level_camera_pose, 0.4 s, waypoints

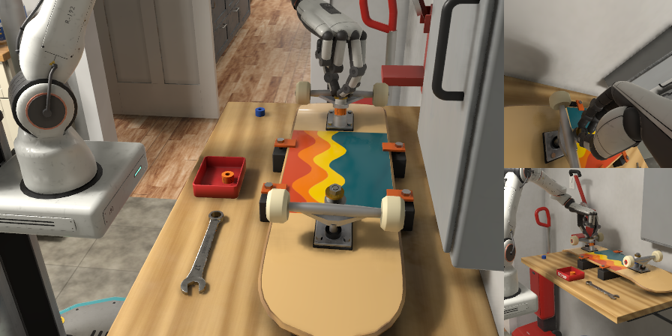R 172 432 1083, -1 97 -25, 63 -19 -75, 7, tips 22 52 175, 34 79 177, 8 81 177, -14 61 79, -31 60 72. Base. Camera 573, -2 50 87, 100 4 0
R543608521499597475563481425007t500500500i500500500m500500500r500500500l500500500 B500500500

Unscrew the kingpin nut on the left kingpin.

R543608520501597477593491465000t500519493i498492497m500490495r500501500l501499501
